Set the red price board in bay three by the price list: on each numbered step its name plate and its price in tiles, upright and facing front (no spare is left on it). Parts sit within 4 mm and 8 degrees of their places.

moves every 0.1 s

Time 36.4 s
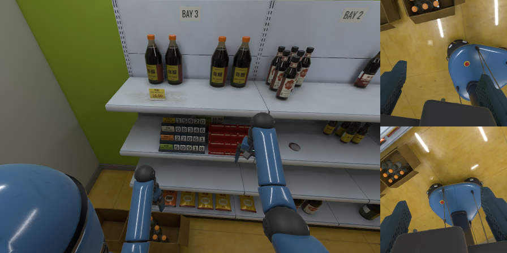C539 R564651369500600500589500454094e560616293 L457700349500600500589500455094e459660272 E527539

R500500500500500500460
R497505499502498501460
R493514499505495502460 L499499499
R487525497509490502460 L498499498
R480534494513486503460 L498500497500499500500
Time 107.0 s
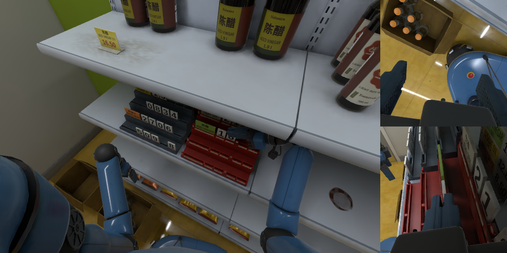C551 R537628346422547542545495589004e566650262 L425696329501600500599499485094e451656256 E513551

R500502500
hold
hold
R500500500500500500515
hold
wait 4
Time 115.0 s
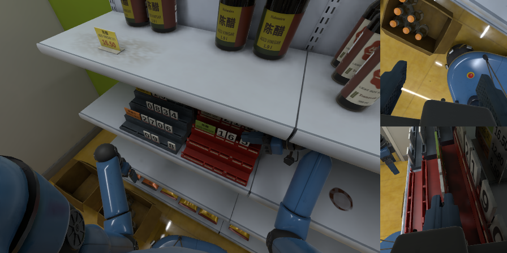C551 R549628341421547541546500589004e570650260 L425696329501600500599499485094e451656256 E513551

hold
hold
R500500500500500500515
hold
hold
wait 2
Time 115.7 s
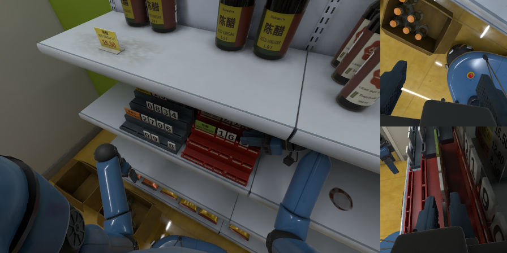C551 R549628341422547541546500589019e570650260 L425696329501600500599499485094e451656256 E513551

hold
R499498500
R493493501
R485488503501500501500
R476487507
R469490509501500502500
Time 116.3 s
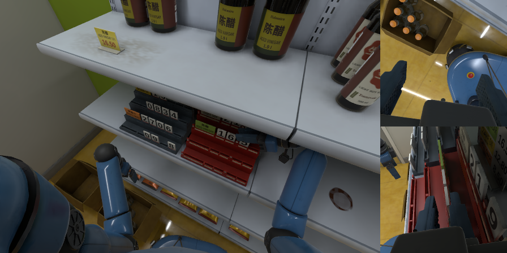C551 R542624342421546541546500589019e568650262 L425696329501600500599499485094e451656256 E513551

R464493511501500502500
R460496513501500502500
R456499514501500502500
R453502515
R452505516501501501500
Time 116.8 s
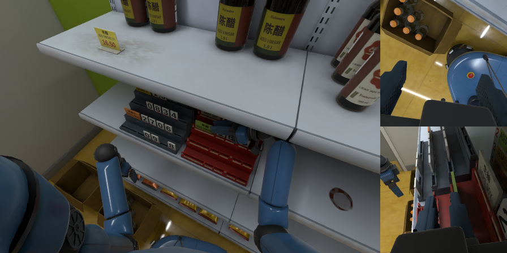C551 R519623350420543541546500589019e560649265 L425696329501600500599499485094e451656256 E513551

R451507517
R451508516
R451509517
R453511517
R454512517
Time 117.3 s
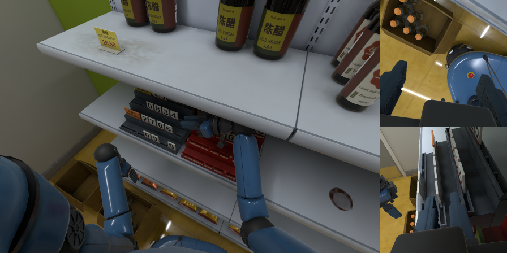C551 R492628359420542542546500589019e551647269 L425696329501600500599499485094e451656256 E513551

R456512516
R460513514500501499500
R465513513
R470512512
R477510510500500501500
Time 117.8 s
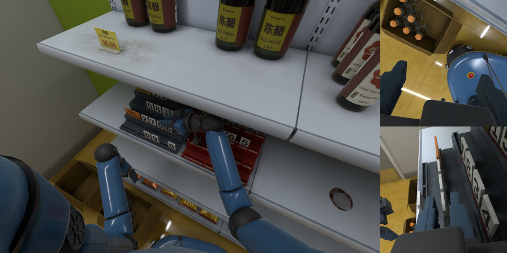C551 R471634366420543542547500588019e542644274 L425696329501600500599499485094e451656256 E513551

R484508507
R492505504
hold
hold
hold
hold
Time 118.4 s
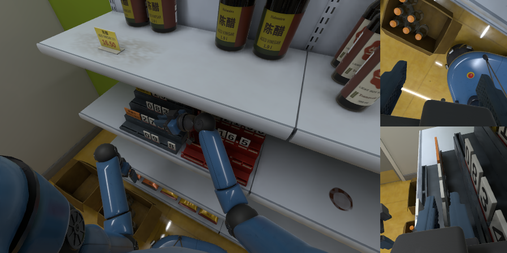C551 R466637368420542542547500588019e540643275 L425696329501600500599499485094e451656256 E513551

R500500500500500500481
hold
hold
hold
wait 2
R500498500
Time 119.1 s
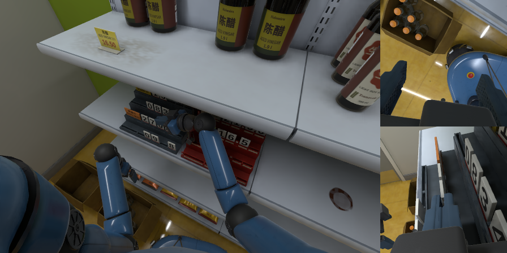C551 R466637368420542542547500588004e540643275 L425696329501600500599499485094e451656256 E513551

R500492500
R500485499
R502484493
R504485486
R512487482
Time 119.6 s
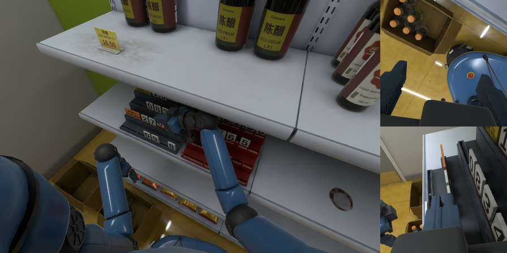C551 R468629364420542543547500588004e540643275 L425696329501600500599499485094e451656256 E513551

R521488479
R530489478
R536491477
R541493476
R545494476500499499500
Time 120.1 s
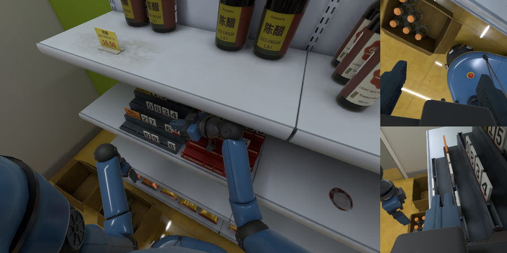C551 R487624352420542543547500588004e548648266 L425696329501600500599499485094e451656256 E513551

R547495477
R547496478499500499500
R548497479
R549498480499499499500
R550499482
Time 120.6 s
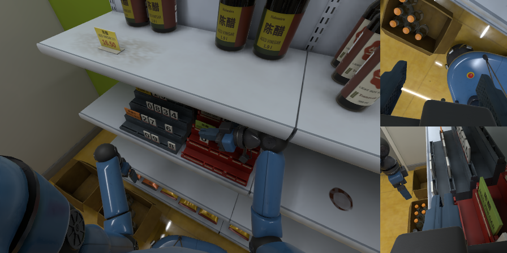C551 R514622340420544542547500589004e557652258 L425696329501600500599499485094e451656256 E513551

R551500483
R552500485
R551500487
R549500490
R548501493
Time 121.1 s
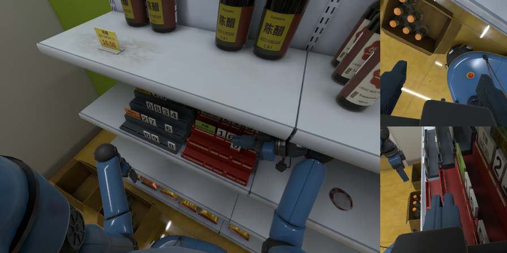C551 R541622333420544542546500589004e566652255 L425696329501600500599499485094e451656256 E513551

R543501497500500501500
R538501501501500501500
R530500507501500502500
R521500511501500502500
R511500508501500501500
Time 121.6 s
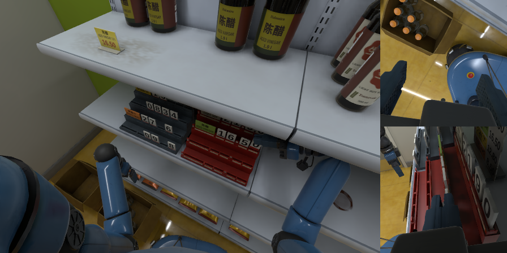C551 R558623336419541542546500589004e573650258 L425696329501600500599499485094e451656256 E513551

hold
hold
hold
hold
R500505500
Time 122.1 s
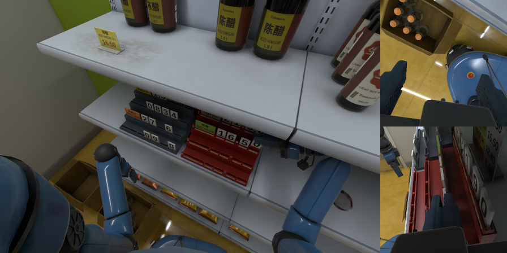C551 R558623336419541542546500589004e574650259 L425696329501600500599499485094e451656256 E513551

R500510501500500499500
R500511500499500499500
R500509500
R500505500
hold
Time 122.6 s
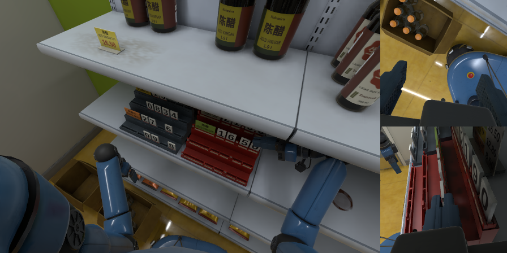C551 R558628336419542542546500589004e572651257 L425696329501600500599499485094e451656256 E513551

R500500500
hold
R500500500500500499515
hold
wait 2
R498499500
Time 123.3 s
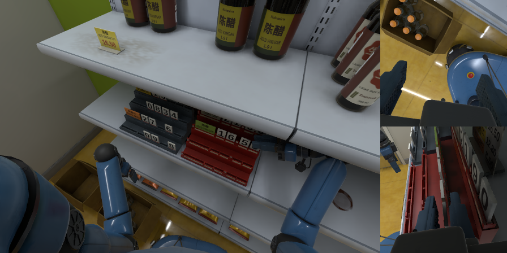C551 R558628336420543542546500589019e572651257 L425696329501600500599499485094e451656256 E513551

R493496503500500501500
R486493507501500502500
R478491510501500502500
R471491511501500502500
R465491513501500502500
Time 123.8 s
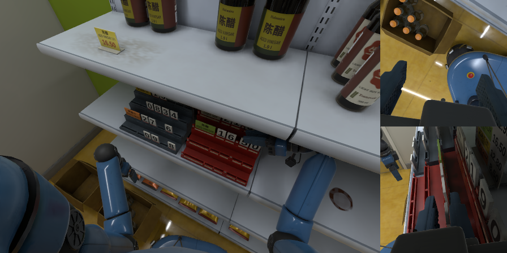C551 R548624340419540542546500589019e570651259 L425696329501600500599499485094e451656256 E513551

R460491516501500502500
R456491518502500502500
R454492520502501502500
R454493522501501502500
R454493524
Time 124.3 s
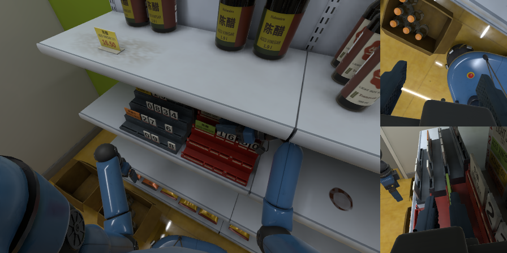C551 R524620351417536543546500589019e563649264 L425696329501600500599499485094e451656256 E513551

R454492525
R454493526500500501500
R455494527
R457494528500501500500
R457494530
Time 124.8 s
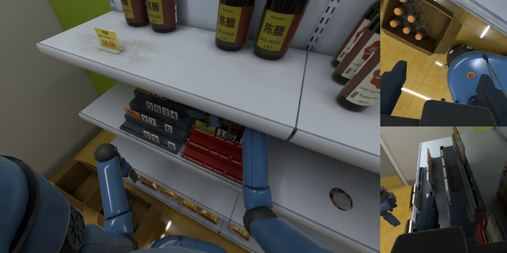C551 R499616365417535543546500589019e553644276 L425696329501600500599499485094e451656256 E513551

R458494531
R459495532
R459496533
R460496534500501499500
R461497535
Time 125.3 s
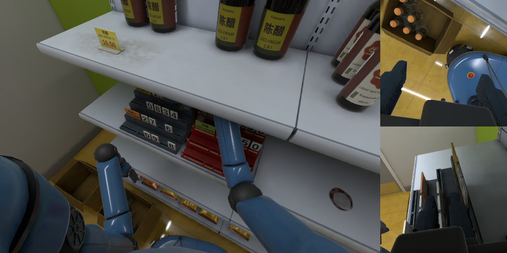C551 R476614383417536543547500589019e542632290 L425696329501600500599499485094e451656256 E513551

R461499535
R463500534
R465501531
R467504528500501499500
R470506524
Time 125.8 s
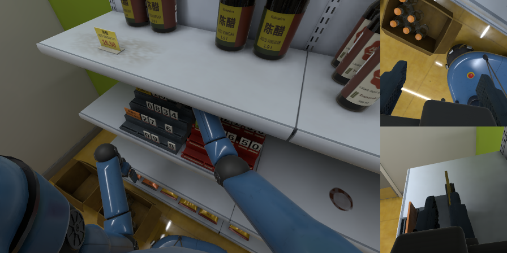C551 R455615400418537543547500588019e530614302 L425696329501600500599499485094e451656256 E513551

R474507520500501499500
R479508515499501499500
R485508511
R493505506
hold
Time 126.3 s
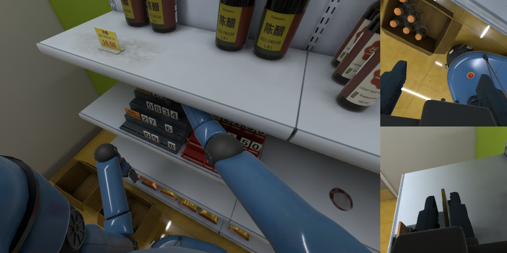C551 R444618407418538544547500588019e524599308 L425696329501600500599499485094e451656256 E513551

hold
hold
R500500500500500500481
hold
hold
hold
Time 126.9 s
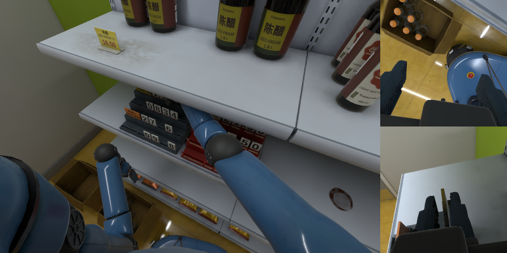C551 R444618407419538544548500588013e524599308 L425696329501600500599499485094e451656256 E513551

hold
hold
R501498500
R501491500
R502484498501501501500
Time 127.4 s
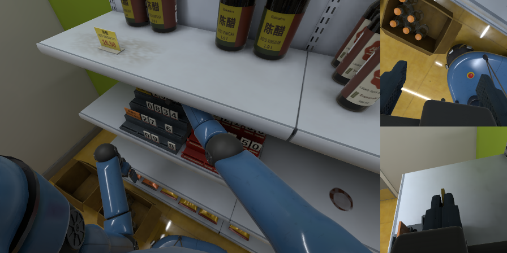C551 R444617407418538543547501588004e524599308 L425696329501600500599499485094e451656255 E513551

R506483490503501503500
R512488480503500503500
R519492472502499503500
R525494468502499503500
R530497466
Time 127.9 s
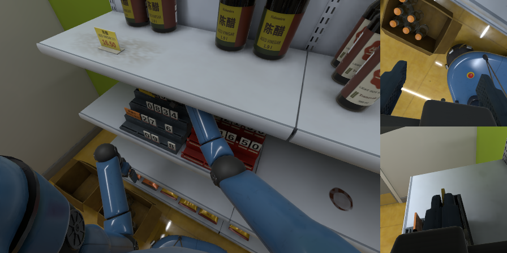C551 R452611396417532545548499588004e529618299 L425696329501600500599499485094e451656256 E513551

R534498464501499501500
R536501463
R538504463500499499500
R538506464499499497500
R539509465499499497500
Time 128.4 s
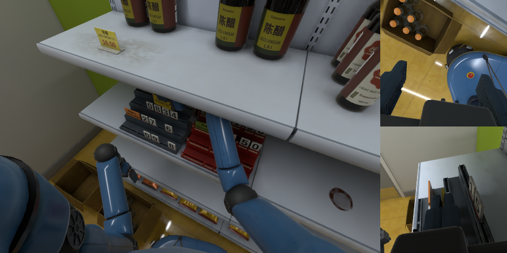C551 R473611377417533545547498588004e540636286 L425696329501600500599499485094e451656256 E513551

R539512467499499496500
R539514468499499496500
R539516468499499496500
R539518468499499496500
R537519470499499497500
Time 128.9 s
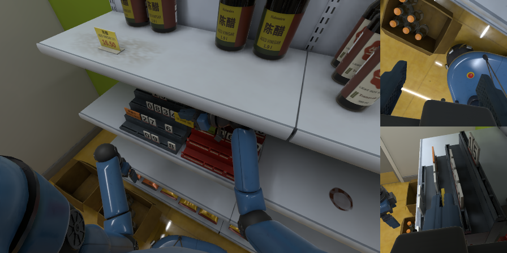C551 R494619359420539544547496588004e551646271 L425696329501600500599499485094e451656256 E513551

R533520473499499498500
R527520477
R521520481
R511517487501500501500
R503514494502500502500
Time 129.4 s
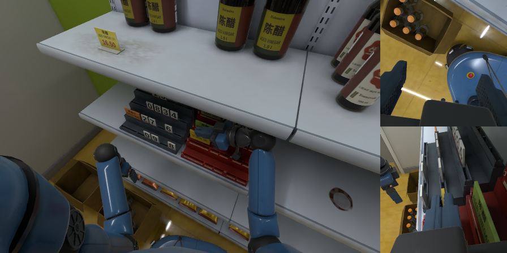C551 R507629347420540544546495589004e556652256 L425696329501600500599499485094e451656256 E513551

R499508498
hold
hold
hold
R501505499
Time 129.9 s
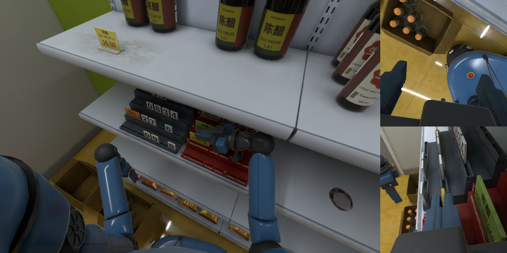C551 R507632347419539544546495589004e556653254 L425696329501600500599499485094e451656256 E513551

R501510499500500501500
R500511500
R500509500
R500505500
hold
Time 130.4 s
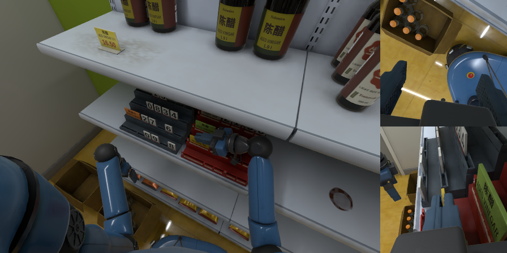C551 R507636347419538544546495589004e557654251 L425696329501600500599499485094e451656256 E513551

hold
hold
R500500500501500500515
hold
R500500500500500500500
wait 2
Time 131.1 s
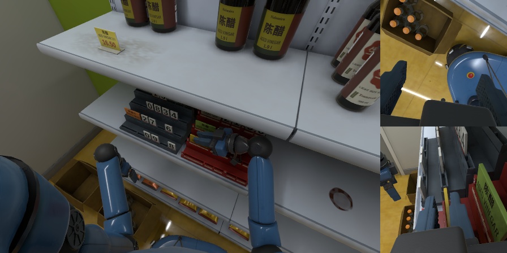C551 R507636347419538544546495589019e557654251 L425696329501600500599499485094e451656256 E513551

hold
R497495501
R490488503
R483483508499500499500
R478481513
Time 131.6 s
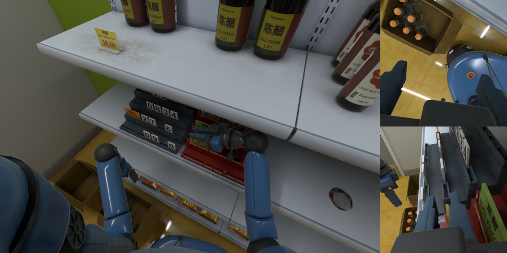C551 R502631350419539544546495589019e555652256 L425696329501600500599499485094e451656256 E513551

R475481519499500500500
R474481526
R473480531499501501500
R472480535
R471482538
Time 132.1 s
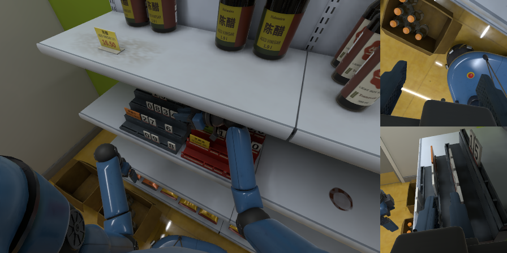C551 R487621366419539544546497589019e549645274 L425696329501600500599499485094e451656256 E513551

R471484540500501501500
R472486541
R473488541500501501500
R474491539500501501500
R475495537500501501500
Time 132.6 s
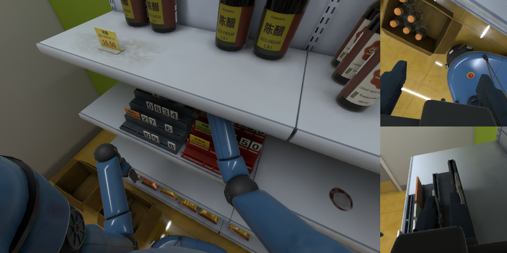C551 R471614388419538544547499588019e540630292 L425696329501600500599499485094e451656256 E513551

R476500532
R478504527499501500500
R482508520
R485510513
R490509507
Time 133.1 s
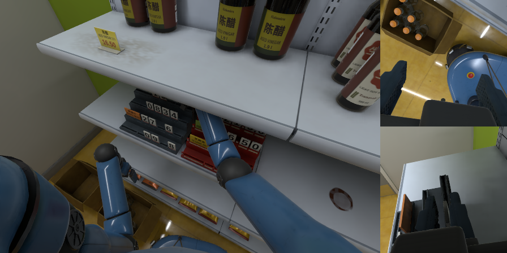C551 R460618399419538544547500588019e533618301 L425696329501600500599499485094e451656256 E513551

R496504503500501500500
hold
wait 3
R500500500500500500481
hold
hold
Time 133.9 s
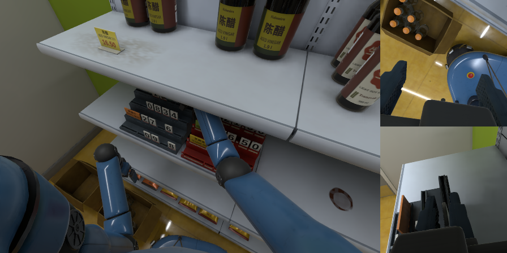C551 R460618400419538545548500588010e533618301 L425696329501600500599499485094e451656256 E513551

hold
hold
hold
R500495499
R501488499500500501500
R502483495501500503500
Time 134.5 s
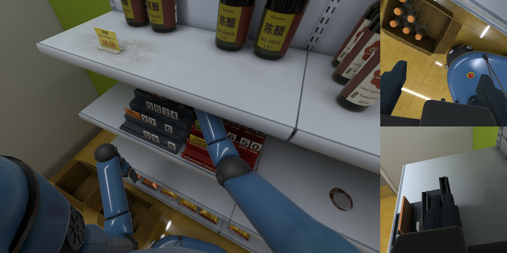C551 R460616399419538544548500588003e533617301 L425696329501600500599499485094e451656255 E513551

R503485489502500503500
R506490481502500503500
R510493475
R516497471501500502500
R520499468
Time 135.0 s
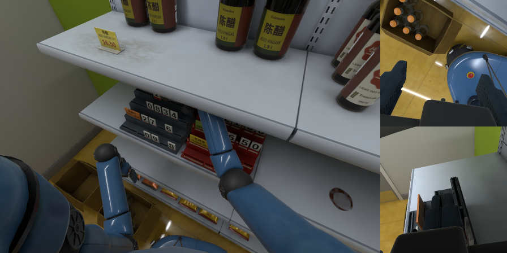C551 R465611389417533546548500587003e536627294 L425696329501600500599499485094e451656256 E513551

R524502464501499500500
R527504462
R529507461
R531509460500499499500
R533511460499499498500
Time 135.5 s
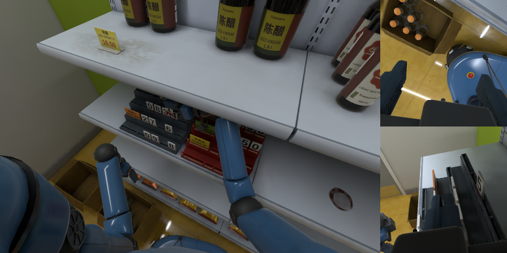C551 R480614368417533546548498588003e545641278 L425696329501600500599499485094e451656256 E513551

R535513462499500498500
R536514464499500498500
R536515465499499498500
R537516468499499497500
R537516471
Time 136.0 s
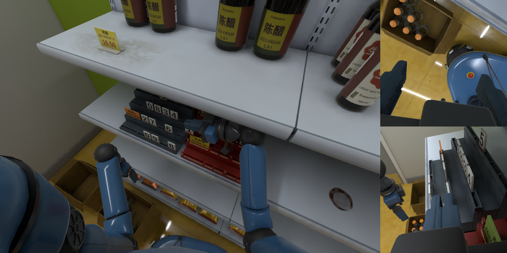C551 R500621348419537545548498588003e554651261 L425696329501600500599499485094e451656256 E513551

R536516475500499498500
R534516479500499498500
R531514485
R528513490
R523511497
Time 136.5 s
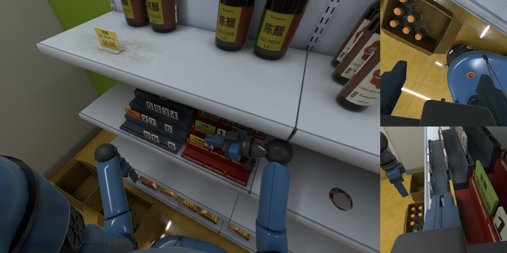C551 R518629338419538545547497588003e559654248 L425696329501600500599499485094e451656256 E513551

R517509503
R511505505
R505502503
hold
hold
hold
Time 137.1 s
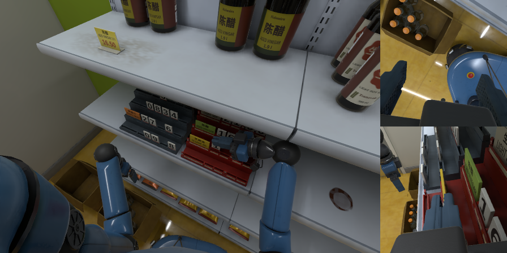C551 R523632339419538544547497588003e560654248 L425696329501600500599499485094e451656256 E513551

hold
R500505500
R500510500
R500511500
R500509500
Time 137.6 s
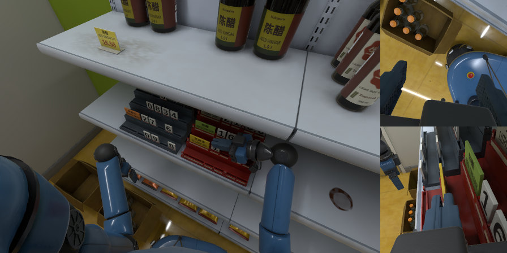C551 R523636339419538544547497588003e560655246 L425696329501600500599499485094e451656256 E513551

hold
hold
hold
R500500500501500500515
hold
hold
